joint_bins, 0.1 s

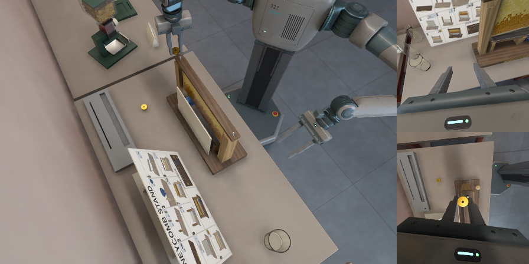R joints 118 70 -93 126 -69 103 -163, 432 -371 381, 1 -1 -100, -66 75 -1, 31. L joints 94 62 -104 129 -123 44 38, 599 194 238, 54 -44 -72, -67 -74 -4, 66. Torso joints 799. Base. Camera 1086 12 1178, -39 -16 -91, -40 91 1

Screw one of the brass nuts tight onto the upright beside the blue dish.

128 128 128 129 129 128 128 47 128 128 128 128 128 128 128 132 128 128 128 128
